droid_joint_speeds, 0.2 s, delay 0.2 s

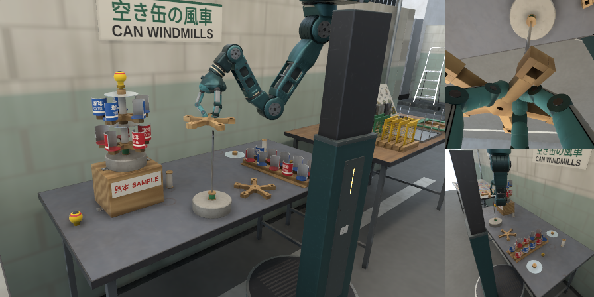R joints -75 25 124 1 -107 -149, 141 426 371, -31 17 -94, -61 -79 5, 6, tips 0 -23 150, 5 3 153, -5 3 153. Torso joints 787. Base. Camera -852 1035 643, 79 -52 -32, -54 -84 2

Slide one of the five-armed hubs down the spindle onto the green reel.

[0.06, -0.10, 0.05, 0.05, 0.05, -0.04, 0.59, 0.000, 0.000, 0.000, 0.000, 0.000, 0.000, 0.000, 0.000, 0.000, 0.000, 0.000, 0.000, 0.00]
